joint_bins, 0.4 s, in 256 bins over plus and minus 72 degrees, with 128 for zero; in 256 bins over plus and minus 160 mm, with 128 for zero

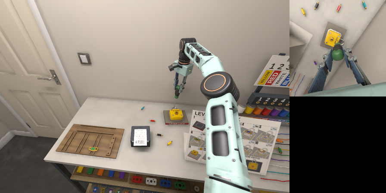R joints 13 67 53 35 -48 88 -121, 723 17 272, 4 0 -100, 70 71 3, 31. Torso joints 446. Base. Camera 4 146 773, 77 10 -63, 13 -99 0

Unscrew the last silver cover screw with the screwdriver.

132 128 124 126 130 127 152 1 128 128 128 128
